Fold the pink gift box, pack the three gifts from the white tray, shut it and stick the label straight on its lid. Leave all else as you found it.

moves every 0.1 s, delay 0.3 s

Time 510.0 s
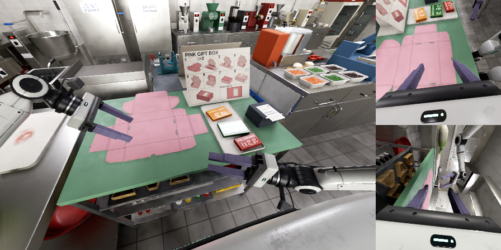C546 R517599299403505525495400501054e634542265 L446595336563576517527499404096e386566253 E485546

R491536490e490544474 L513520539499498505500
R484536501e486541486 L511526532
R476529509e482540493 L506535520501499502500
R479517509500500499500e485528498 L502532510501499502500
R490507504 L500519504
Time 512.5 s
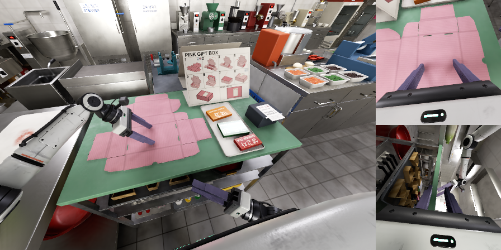C546 R505622291408500539500400500040e627579247 L457619347555581518530500405095e400573264 E485546

L509510464
L509510464
L508511466
L508511469
L507510472
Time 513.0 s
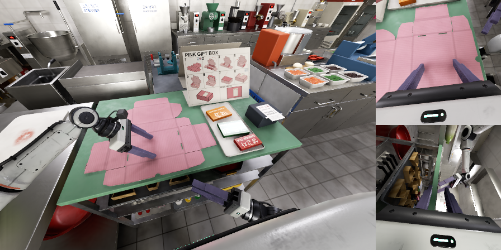C546 R505622291408500539500400500040e627579247 L462619329555582518530500405095e392578253 E485546

L506510475
L505509482
hold
hold
L501509495
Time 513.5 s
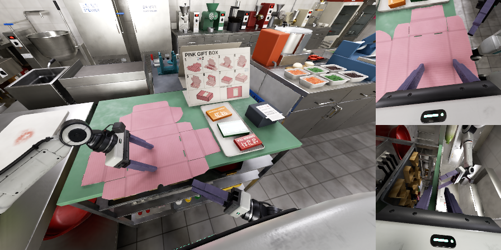C546 R505621291408500539500400500040e627579247 L465619316556581518531500405095e387579244 E485546

hold
L501509496
L501509495
L502509491
L503509488
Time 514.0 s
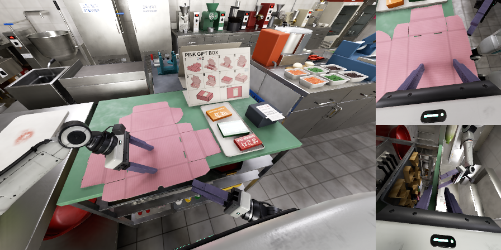C546 R505621291408500539500400500040e627579247 L465619315555581518530500405095e386579243 E485546

L503509486
L503509487
L503509488
L502509490
hold
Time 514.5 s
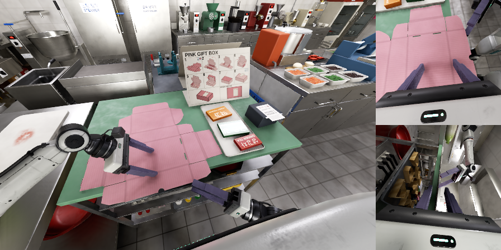C546 R505621291408500539500400500040e627579247 L466619312555581518530500405095e386580241 E485546

L501509495
hold
R500500500500500500484 L501509496499501501465
R496500504500501500500 L501502495
R489500510500502500500 L501492496
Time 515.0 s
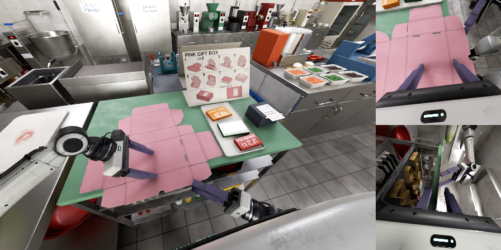C546 R505621291408500539500400500040e627579247 L467619310555581518530501405095e385580240 E485546

R485500514500503500500 L492483503500500498500
R485500514500504500476 L478478513502501494500
R489500510 L469479517503501492500
L467480518503501491500
L468480518503501491500
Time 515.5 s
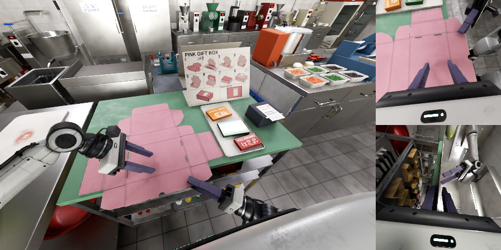C546 R500621295409499542501400500014e624583246 L464614310557580517530499404060e384578240 E485546

L468480517502501491500
L477485512502501493500
L490494506
hold
hold
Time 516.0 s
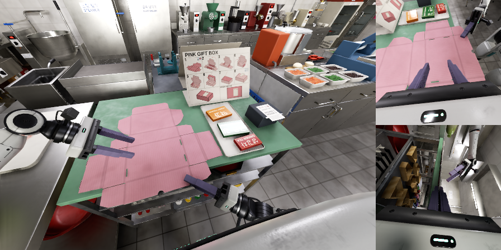C546 R499621297410500543500400500003e622586245 L447603320570569519527499404060e380574236 E485546

hold
hold
hold
L500501500
hold
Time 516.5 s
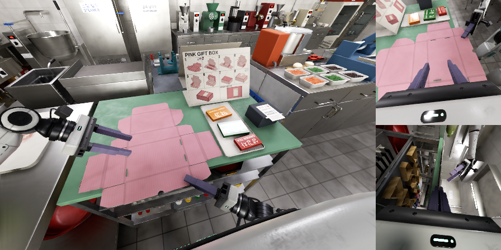C546 R499621297410500543500400500003e622586245 L446603321571568520527500404060e380574236 E485546

L500501500
hold
hold
R500497501491501497500 L494497503493495496500
R499493502481501494500 L487494507487491492500
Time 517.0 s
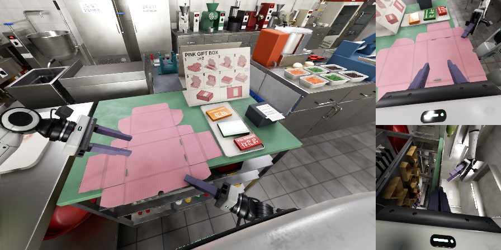C546 R499621297410500543500400500003e622586245 L446603321571568520527500404060e380574236 E485546

R498491503475500493500 L484493509485490490500
R497490505473500492500 L485494510484489490500
R496491510472501492500 L485493510484489490500
R496493515472502492500 L484493509485489491500
R495494518472502492500 L484493510485489491500
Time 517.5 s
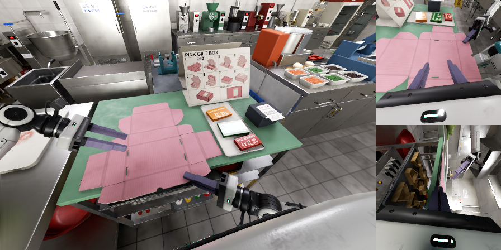C546 R498618298411520541492404528003e623584240 L440601324576562517538478410060e381574239 E485546

R495495517471502491500 L484493511485489491500
R496495516468502491500 L485494510485489491500
R496496515466501490500e471511565 L485493510485490490500
R497497513466500490500e470504565 L484494510485490490500
R497497512466501490500e470497559 L484494511484489491500
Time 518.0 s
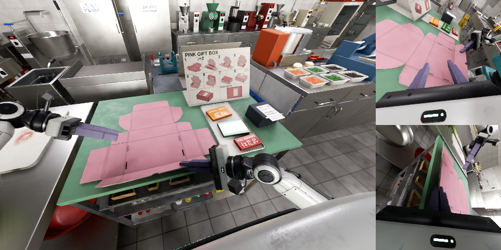C546 R495613306416549524482434573003e610599243 L431597329583553517548446431060e382572243 E485546

R498499511467501490500e471493552 L484493510484489491500
R498500511470500491500e472491543 L484492510485489491500
R498501509475500492500 L484494511485489491500
R498501507481501494500 L484493511485489491500
R500500503490501498500 L484493511485489490500
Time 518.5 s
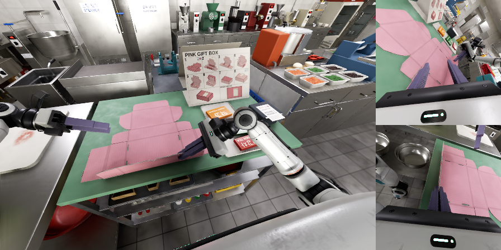C546 R493610313426566486475493597003e594600276 L423593334589542520546421461060e384569249 E485546

R502497501496500503500 L483493511485490490500
R504494501498500507500 L484494511485490491500
R505492502497500510500 L485494510486490492500
R506490502496501512500 L491496507491493495500
R506489502496501513500
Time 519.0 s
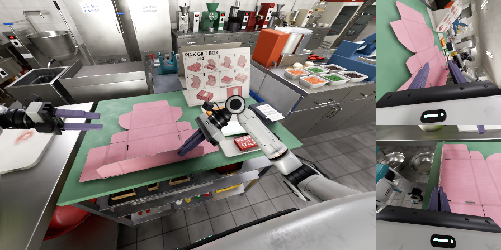C546 R493609316428563469474517595003e586598285 L413589340591532528534406495060e387566255 E485546

R506491502497500512500
R505493501497500510500
hold
R500499500
hold
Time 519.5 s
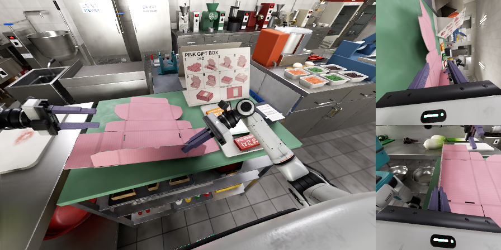C546 R496604317417545467471516594003e589600280 L410588343590530532529404508060e387564257 E485546

R500500500499500501500
hold
hold
hold
hold
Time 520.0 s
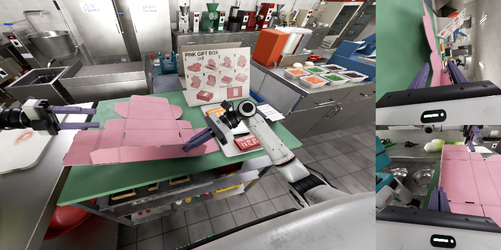C546 R497604317416542467471516594003e589601279 L410588343590530532529405508060e387564257 E485546

L499499500
hold
hold
hold
L511510504500500500496
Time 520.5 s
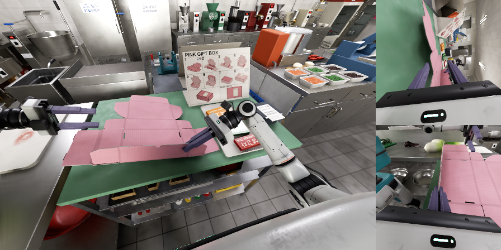C546 R497604317416542467471516594003e589601279 L410587343590530532529405508060e387564257 E485546

L521520508500500500484
L527520510
L528515510e505511500
L530512510
L530511511
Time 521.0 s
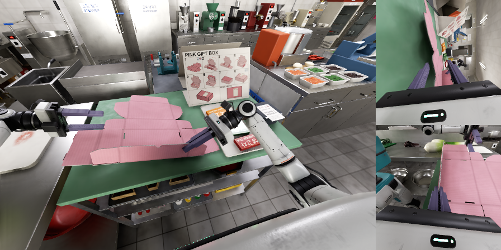C546 R497604317416542467471516594003e589601279 L416593345590530532529405508060e389567257 E485546

L531510511
L528509510501500500500
L517506506
hold
hold
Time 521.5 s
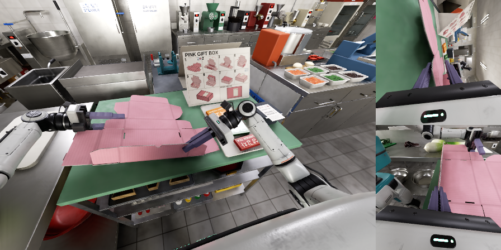C546 R497604317416542467471516594003e589601279 L433599351590530531529405507044e393573258 E485546

L500500500500500500460
L500500500500500500460
L500500500500500500460
hold
hold
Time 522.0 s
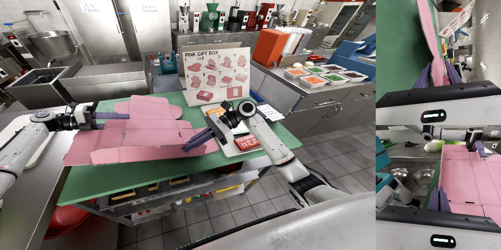C546 R497604317416542467471516594003e589601279 L435600352590529532529404507044e395574258 E485546

hold
hold
L500500500500500500475
hold
hold
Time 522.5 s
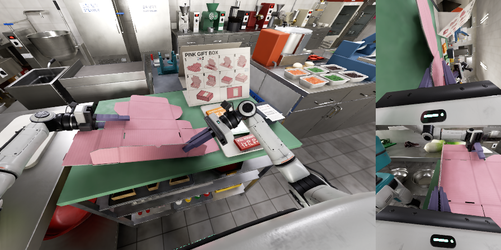C546 R497604317416542467471516594003e589601279 L435600352590529532529404507015e395574258 E485546

hold
hold
hold
L502495500511503503500
L504491499522507506500
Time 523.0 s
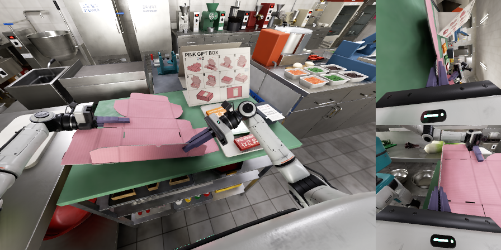C546 R497604317415541467471516594003e589601278 L435600352590529532528404507003e395574258 E485546

L504490498525508507500
L504491497525508506500
L504492496526509507500e498500498
L504492495527509507500
R500499500499500501500 L504492494527509507500
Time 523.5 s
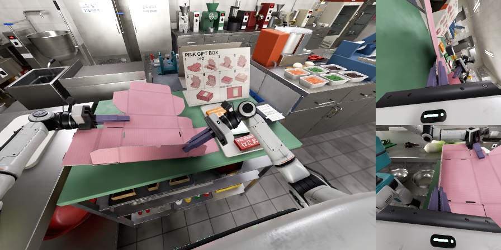C546 R497604317416542467471516594003e589601278 L437596351591526532535409476003e395575257 E485546

L504493493526509507500
L504493492526509507500
L504494491526509507500
L504495491526509507500
L504497491526509507500
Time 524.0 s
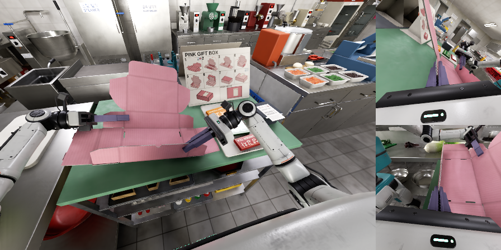C546 R497604317416542466471517594003e589601279 L439592348593522530537437432003e394577256 E485546

L504497490526509507500
L503497490524508507517e497501496
L502499494515505504500
hold
hold
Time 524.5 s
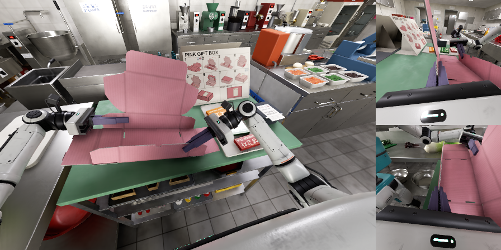C546 R497604317416542466471517594003e589601278 L441589343594521526530482406003e394579253 E485546

L501499500500501500500
hold
L501500499500501501540
R498501501500501499500 L500504498500501502540
R497503501499501496500 L498508498500501504535
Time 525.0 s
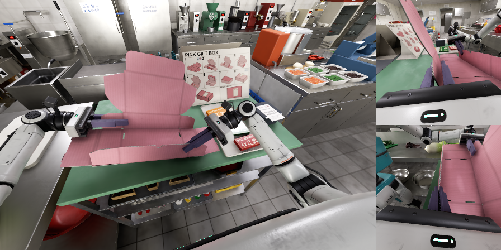C546 R497604317416541465470517594003e589601279 L441589343594521525527492404020e394580253 E485546

R495506500499500493500 L495517498500502508500
R494508500499499490500 L493524498500502512500
R494509500499499488500 L494529497499502514500
R494509500499499488500 L495530496499502515500
R495509500499500489500 L496528497500502515500
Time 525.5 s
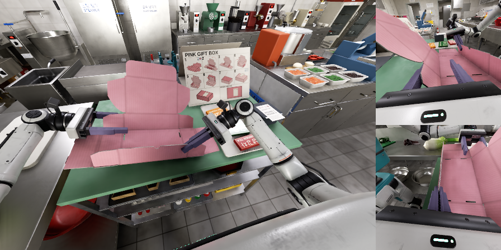C546 R495605317419547466472519594003e589600280 L439595342593530523526494404077e393579253 E485546

R495508500499500490500 L498525498500501513500
R496507500499500492500 L500519499500500510500
R497504501500500495500 L500513499500500507460
R499502500500500497500 L501506499500501503460
L501502499500501501460
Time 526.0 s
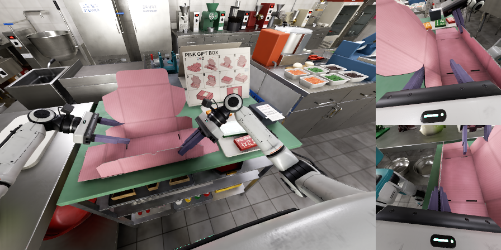C546 R493610317430562464475527593003e585597287 L437610340582553521525500403077e392578252 E485546

hold
L502500500500500500460
L502500500500500500460
R499500501
hold
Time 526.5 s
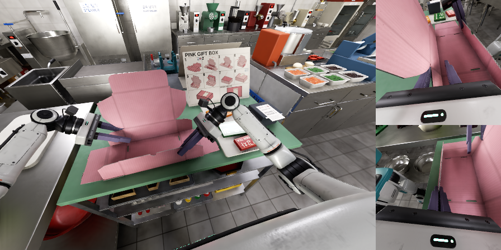C546 R492611317433564463476528593003e584596289 L436612340580556521524501403031e392578252 E485546

hold
hold
R500500500500500499540
R500500500500500499540
R500501500500500500540
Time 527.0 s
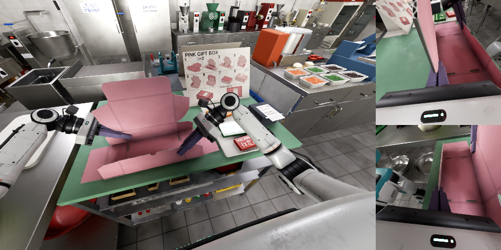C546 R492611317432564464476528593003e583596289 L437612340580556521525501403003e392578252 E485546

R500501500500500500540
R500500501500500499525
hold
R497497508507498501500
R493493521519495503500
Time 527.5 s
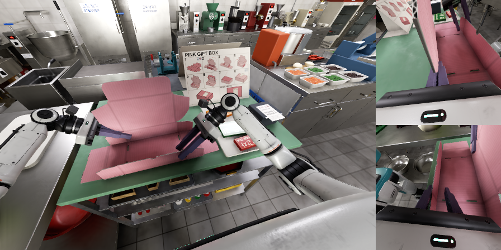C546 R492611317432564464476527593043e584596289 L437612341580556521525501403003e392578252 E485546

R492493526524497501500
R494498523520505498500
R496502517514508497500
R497505511
R498505507502503500500
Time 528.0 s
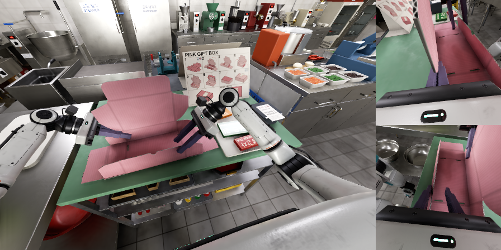C546 R490609325433571479472503596046e583594292 L436612341579556523527501404003e391578251 E485546

hold
R510494494499500501539
R529479481498499503500
R544471471496498505500
R548472465494497507500e541497472
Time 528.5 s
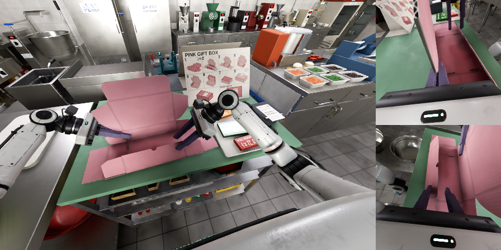C546 R489610328434574489479495598045e584594291 L436612341579556523527501404003e391578251 E485546

R543481458494497507500e540501462
R535494447496497507500e539503449
R525513446497498505500e531506439
R515534455498499503500e519509437
R504539478
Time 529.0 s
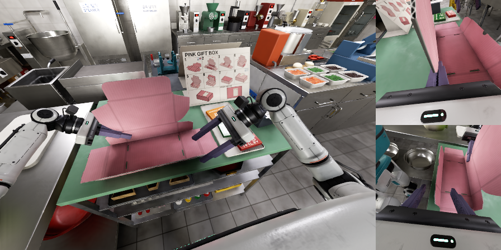C546 R511597310426565482476499597084e603593278 L437612340580556520524500403003e392577252 E485546

R495527508
R488512528
R485501533
R479496529
R472495523
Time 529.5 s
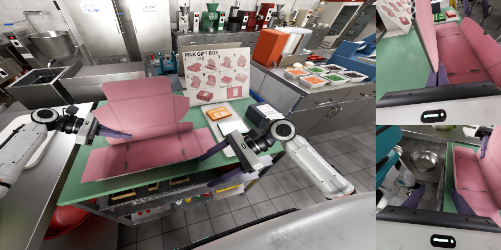C546 R514611300424561480475499597084e610597256 L437612340580556521525501403003e392578252 E485546

R467498516500501500488
R464500509
R467502506500500501460
R474504506500500500460
R484504505500501500460
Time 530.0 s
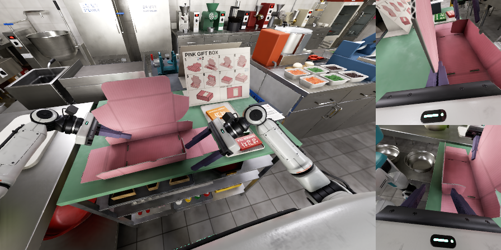C546 R500610312424562480474500597084e598599273 L437612340580556521525501403003e391578252 E485546

R493503503500500500467
R499501501
hold
hold
hold
